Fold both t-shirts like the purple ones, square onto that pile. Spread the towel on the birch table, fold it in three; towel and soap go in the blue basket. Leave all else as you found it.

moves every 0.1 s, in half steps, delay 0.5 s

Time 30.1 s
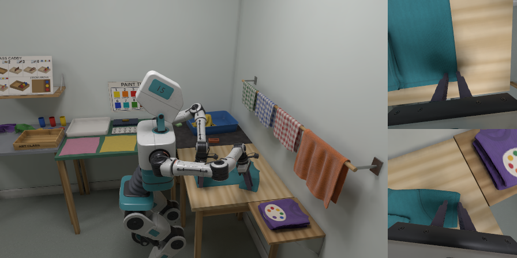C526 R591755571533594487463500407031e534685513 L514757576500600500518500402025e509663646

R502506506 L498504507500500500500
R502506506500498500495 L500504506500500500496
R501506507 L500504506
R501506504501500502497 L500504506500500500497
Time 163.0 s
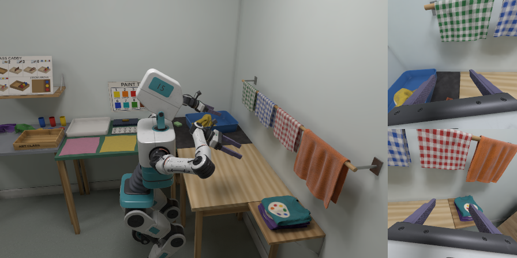C526 R566685558589544489489498401101e512664491 L546686701584544533537499407108e442674734

R481504524498488520495 L482510562490494519495
R480504522497486521500 L484510564490494519500
R478504524497486521496 L482512565490494519497
R478504524497486521500 L479510565490494519500
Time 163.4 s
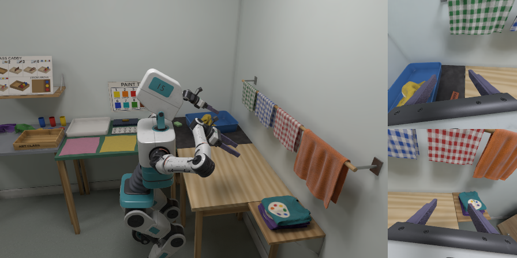C526 R563686562584554496498496400092e512663492 L543688713577555533540498409102e438678735

R478504524497486521495 L480510567491492518497e499492498
R478504524497486521500 L480510567491492518500
R478504524497486521495 L481508564490494519497
R478504524498486520500 L481510564491494521500
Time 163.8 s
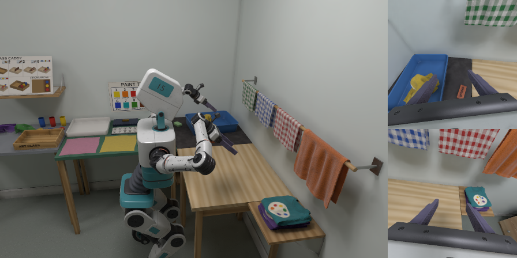C526 R558686568575567502509494401083e513662494 L539690727567568531544497410094e436681736

R480504522498486520496 L482510562491494518500
R480504520497488518500 L481508558491494518500
R480504520497488518496 L481508558493494516495
R481502518497488518500 L483508554493494516500
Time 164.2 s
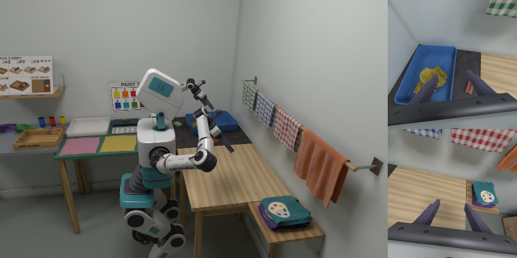C526 R554687573562578508520494402073e514660496 L535692742555579528549497413088e436680736

R481502518497488515497 L485506550493494514500e520474493
R483502517499490514500 L486506546495494512500
R485500516499492514500e503492513 L487504543495496512497
R488500513498492513500e499488511 L488506539495496512500
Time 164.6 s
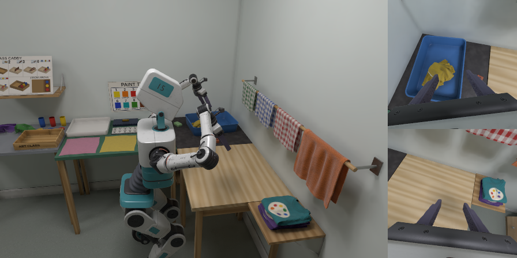C526 R549688578549586512531496405065e517659500 L530694755542588523553498415083e439677735

R491502511498492510500e498490507 L490504532497496508500
R494502505500496506500 L494502518500498506500
R497500503501500502497
R500498500500500500497
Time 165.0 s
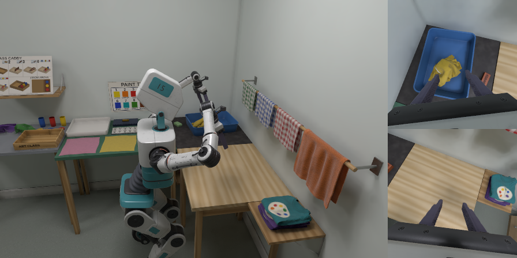C526 R545688582537592514539499408062e519659504 L527696766531593519556499417080e444672734

R500500500500500500500
R500500500
hold
hold
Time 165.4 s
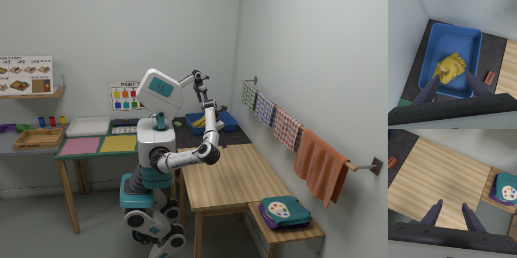C526 R543689584531594515543500410062e519657506 L526696771525595517557500418080e449669732

hold
L492506515500504500496
L482514528500510500490
L477520535500512500500
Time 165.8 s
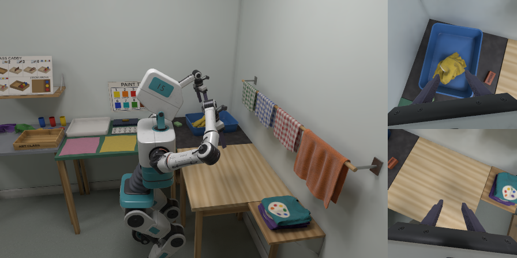C526 R543689584531594515543500410059e519657506 L526696771525595518557500418080e449669732

L476522539500514500484
L475524542500516500500
L474530543500518500493
L474534540500520500500
L476536539502520499491
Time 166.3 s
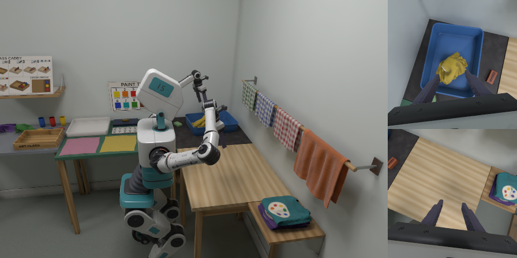C526 R543689584531594515543500410059e519657506 L524698774526595517554500416079e448670733

L478540539502520499500
L482544534500520500493
L486546527501518502500
L493548522501516502500
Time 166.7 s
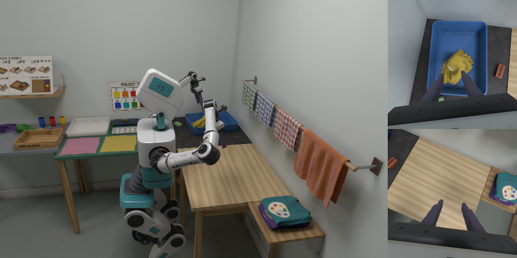C526 R543689584531594515543500410059e519657506 L518703783528595513544500410056e446673734

L496552520500510500500
L496554517
L496556514
L498556513502500499497e485516505
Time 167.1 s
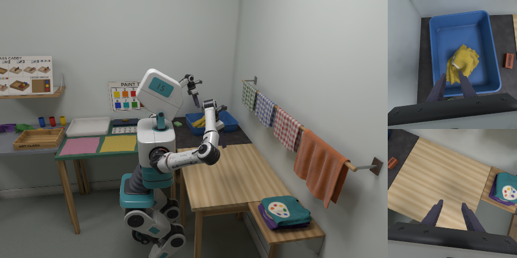C526 R543689584531594515543500410059e519657506 L513712792530595508529499404040e446676735

L499556511
L499554508
L498554507
L498550504
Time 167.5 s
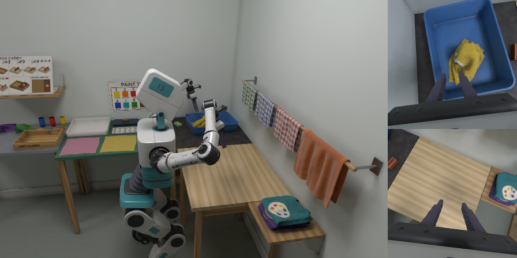C526 R543689584531594515543500410059e519657506 L512724796530595506521499402040e447680735

L500544503
L501536502
L500520500
hold
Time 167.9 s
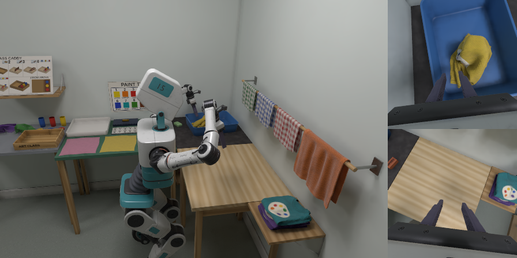C526 R543689584531594515543500410059e519657505 L512736798530595506521500402040e445684736

L500500500
L500500500
L500502500
L499508498
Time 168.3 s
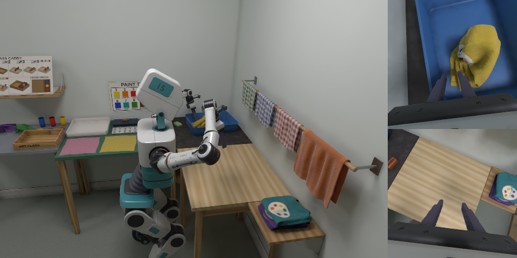C526 R543689584531594515543500410059e519657505 L512746799530595506521500402037e444687737

L499516498
L497522500
L497524500
L499522498
L499520498
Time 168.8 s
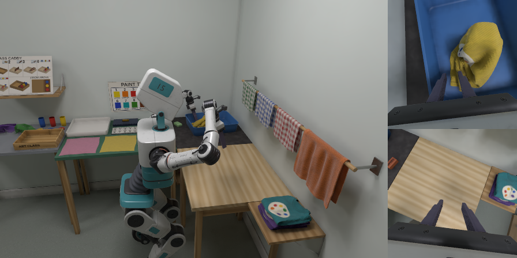C526 R543689584531594515543500410059e519657505 L511747799530595507521500402037e443687737

L497512500
hold
hold
hold
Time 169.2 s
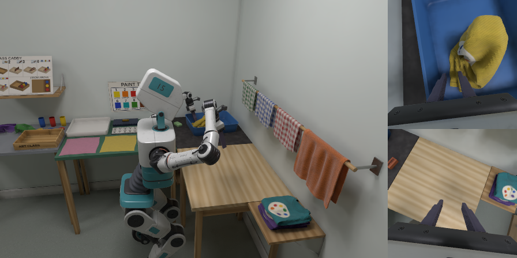C526 R543689584531594515543500410059e519657506 L511752799530595506521500402037e442689737

L500504500500500500495
L500504500500500500491
L500504497
L500504497501500502486
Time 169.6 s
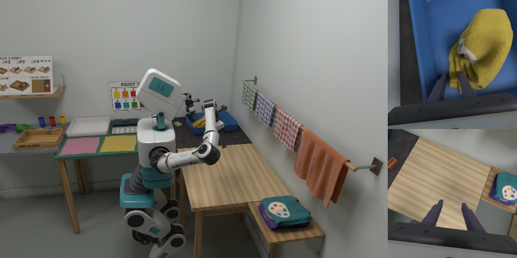C526 R543689584531594515543500410059e519657506 L511754799531595506521500402037e442689737

L502504496
L500504497500500500495
L502504496
L502504496500500500495
L500504494
L502504496500500500497
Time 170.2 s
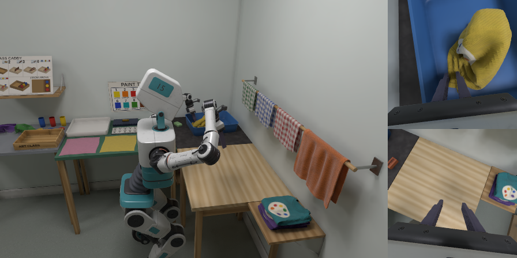C526 R543689583531594515543500410059e519657506 L511754798530595507521500402023e441689737

L502504496
L502504496501500502497
L500504494
L500504494
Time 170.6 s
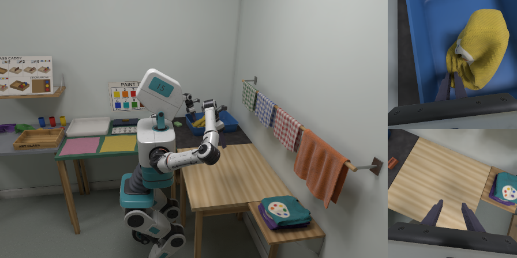C526 R543689583531594515543500410059e519657506 L511754797531595507521500402013e440690737

L502504496
L502504496
hold
hold
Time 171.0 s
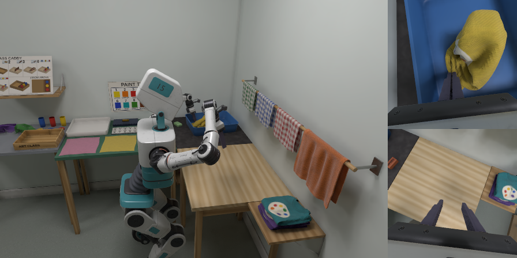C526 R543689583531594515543500410059e519657506 L511754796530595507521501402003e439690737

hold
L502490499497498500500
L503474497499496498500
L505460496502496499500
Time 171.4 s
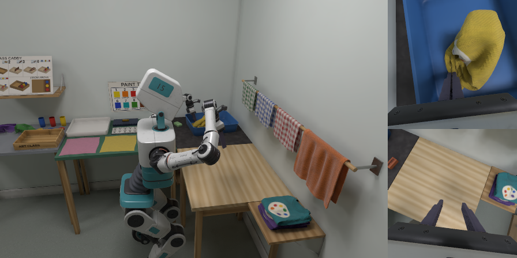C526 R543689584531594515543500410059e519657506 L512754795530595507521501402003e438690737

L505452496502496499500
L504450499499494498500
L506446498499494498500
L506442495502494499500
L508438494502494499500
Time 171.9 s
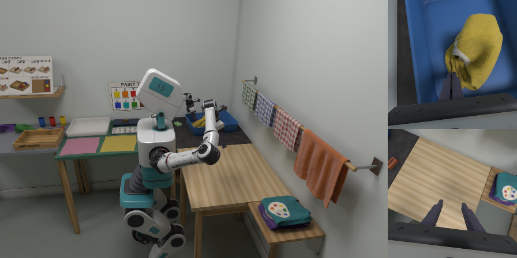C526 R543689584531594515543500410059e519657506 L512752795531595507522500403003e438690737

L508436494500492497500e506478498
L508436494502492496500
L508432494503490495500
L510432494503488492500
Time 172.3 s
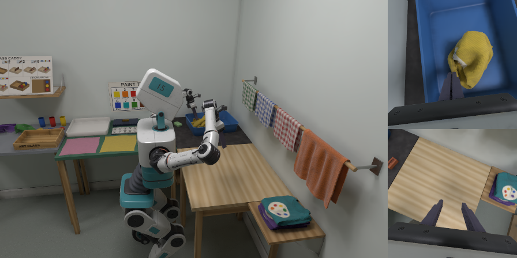C526 R543689584531594515543500410059e519657506 L513740794532595508526500404003e438688737

L512432492505488490500
L509432492505488490500
L509432492505488490500
L511434491505488490500
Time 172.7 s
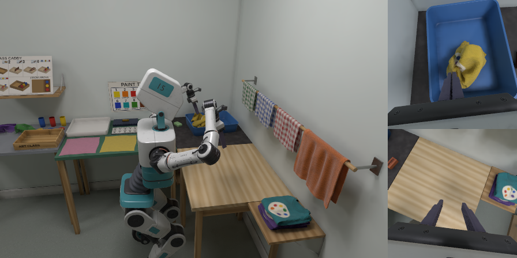C526 R543689584531594515543500410059e519657506 L514726793533594511532500405003e439685736

L511436488505488490500
L511438488505488490500
L509442489503488492500e505478496
L511444491503490492500e503476495
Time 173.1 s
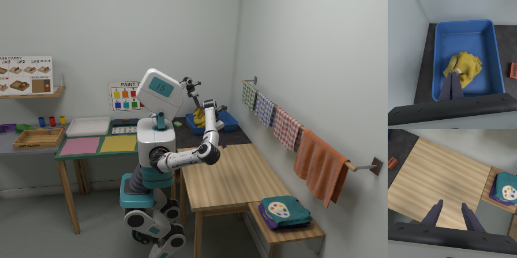C526 R543689584531594515543500410059e519657505 L516711791538591518540501409003e438683736

L509448492503492492500
L508454491505492493500
L506460492503492495500
L506466492503494495500
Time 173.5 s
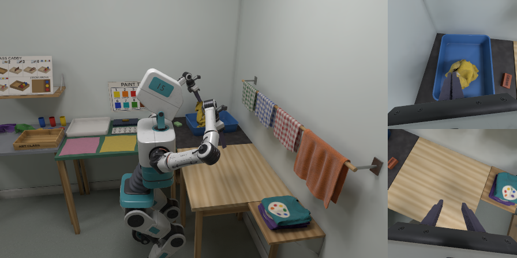C526 R543689584531594515543500410059e519657505 L519697789543587525549501413003e439680736

L503480495502496496500
L500494500
hold
hold
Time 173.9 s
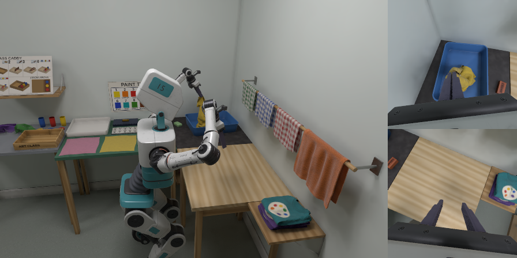C526 R543689584531594515543500410059e519657506 L521685787546583531555500417003e440676735

hold
hold
hold
hold
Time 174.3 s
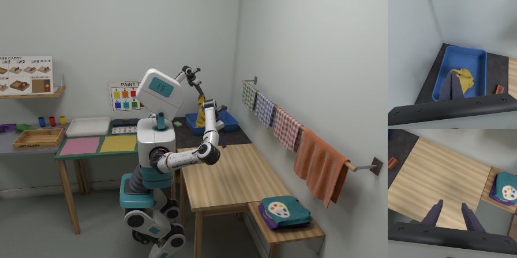C526 R543689584531594515543500410059e519657506 L521680786547582533558500418003e440674734

hold
hold
hold
hold
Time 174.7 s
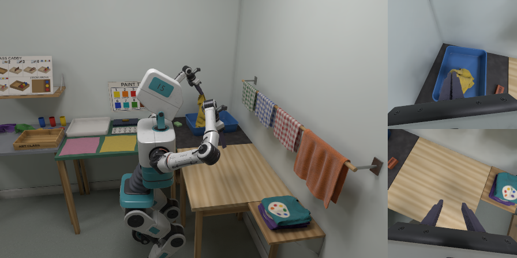C526 R543689584531594515543500410059e519657506 L521680786547582533558500418003e440674734

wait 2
R499500496502498499500 L502482499503498497500
R495502491503496495500 L503464500506496495500
R494502487505494493500 L504454499506496492500
R493502485505492493500 L504454499508496491500
R493504485506492492500 L504450499508496491500
R491504484506492492500 L503446497508496491500
R492504481508490494500 L503444497509494489500
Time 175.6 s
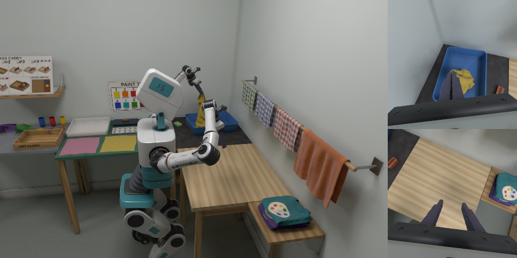C526 R543689583531594516544501410059e519657505 L522678786548581535559500419003e440674734

R492502481509490492500 L505442496511494488500e498480494
R492502481508490491500 L506438495511494488500
R489502481508488491500 L505434493511494488500
R490504479508488491500 L505434493511492488500
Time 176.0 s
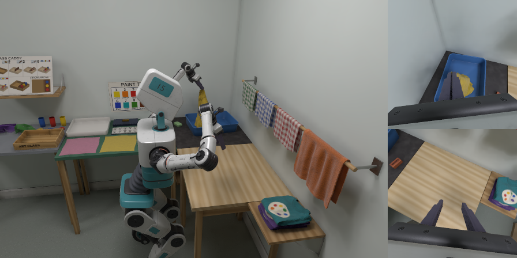C526 R541689580536591522549501413059e516660498 L522667786552575540561500421003e441671734

R489504478509488489500 L503432492512492487500
R489504478509488489500 L505428490513494484500
R489502478508490491500 L505428490513494484500
R489502478508490491500 L505426488514494486500
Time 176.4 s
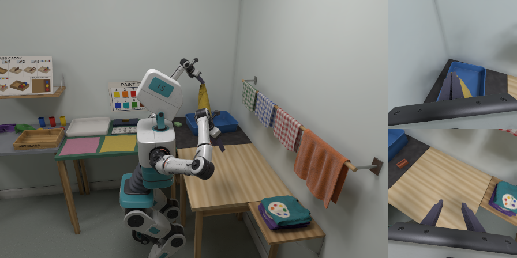C526 R539690576540586530556503417059e512666490 L523654785556567548565501424003e441667732

R489502478509488489500 L504422486514494486500
R489502478509488489500 L504414483517496483500e516480491
R487502479509488489500 L506406482519498482500
R489504481508488491500 L507404481519500482500
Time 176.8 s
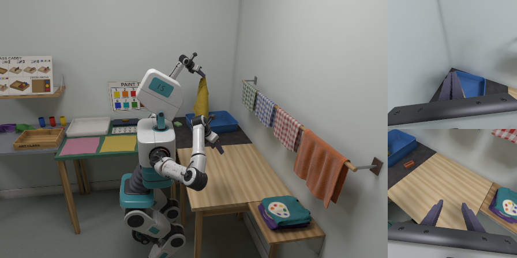C526 R537691571544580540563504423059e504673480 L524639783560557557569500427003e443663730

R489504478509488492500 L505402475520500480500
R490502479509490492500 L504406471520500480500
R489500481508490491500 L505416469520500480500
R489502483508490491500 L507434465520500480500
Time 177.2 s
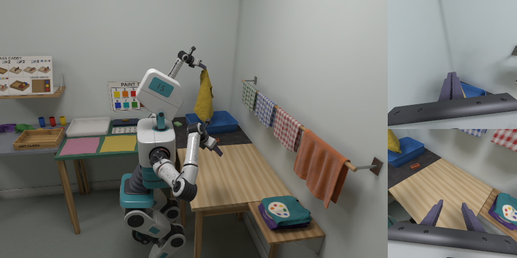C526 R534691566547574549570503429059e493681472 L525621779564542564571500430003e445658728

R491502484506492492500 L507454462519502482500
R493502482505494493500e468530496 L509476461511508488500e494510508
R494502487505496496500e489538499 L512490458505512496500e503506503
R495500491505496496500e503540503 L512494456502514499500
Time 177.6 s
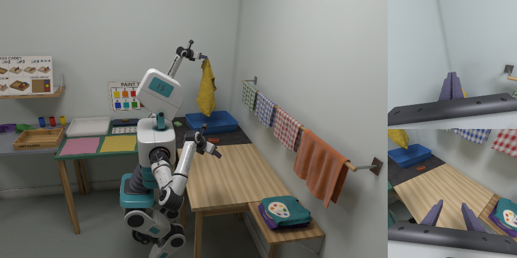C526 R532692562547567558576503435059e479689466 L527600773569523569571500429003e448652724

R495502488503496497500e508544503 L514496451500516500500
R497502490503498497500e519548507 L511496451500514500500
R496500495502496496500e530544511 L511496451500514500500
R497500500e525528508 L510498465500510500500
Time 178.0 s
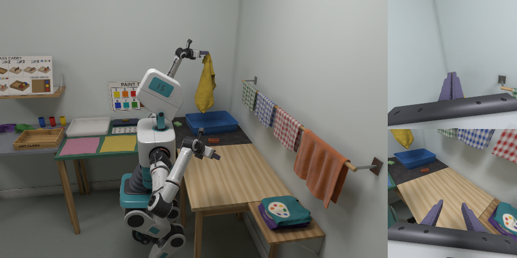C526 R530692558547561564580501440059e468695463 L528591765573509568568500427003e447653725

R498500501500498500500 L504498486
hold
hold
hold
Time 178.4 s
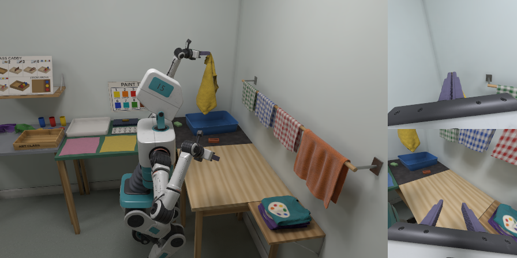C526 R529692556547558566581501442059e470705464 L531590754580508560560500420003e448653725

hold
hold
hold
hold
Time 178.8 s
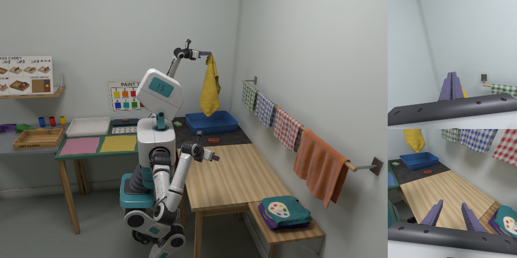C526 R529692556547558567582500443059e473709466 L532590751581508557558500418003e448653725

hold
hold
hold
hold
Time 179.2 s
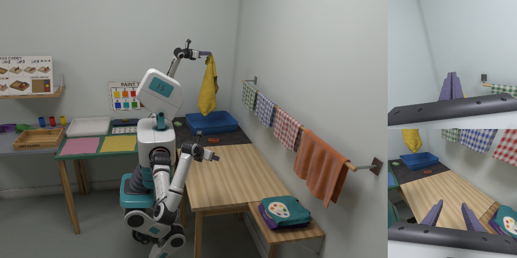C526 R529692556547558567582500443059e473709466 L532590751582508557558500418003e448653725

hold
hold
hold
hold
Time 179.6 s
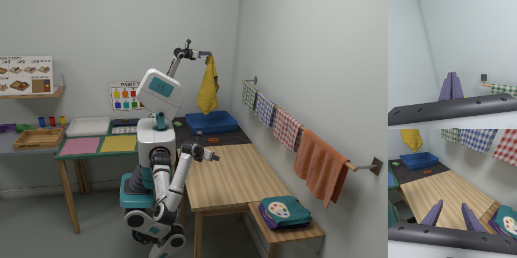C526 R529692556547558567582500443059e473709466 L532590751582508557558500418003e448653725

hold
hold
hold
hold
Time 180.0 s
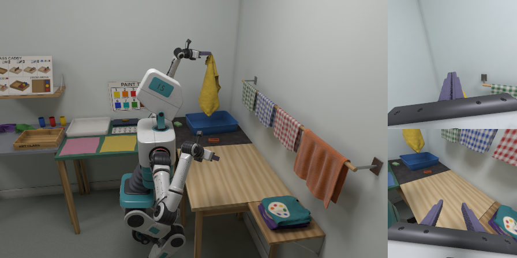C526 R529692556547558567582500443059e473709466 L532590751582508557558500418003e448653725

hold
hold
hold
hold
